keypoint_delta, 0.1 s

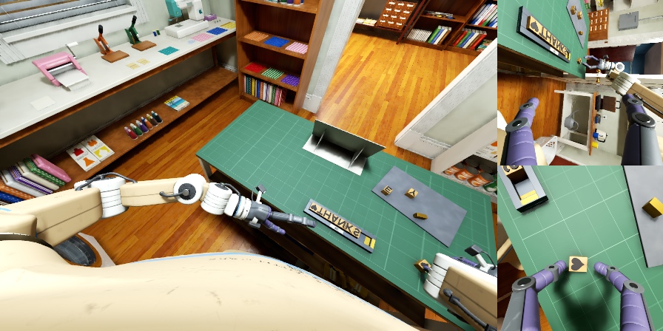R 606 628 43, -14 94 31, 91 0 42, 43, tips 0 -30 146, 0 30 147. L 128 492 125, 91 34 -24, 33 -94 -9, 126, tips 0 75 146, 0 -74 147. Base. Head 10 55. Camera 1543, 0 82 57, 100 0 0

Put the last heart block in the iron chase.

R499504498500500500500500500 L500500500500500500500500500i500500500 B500500500 E500500
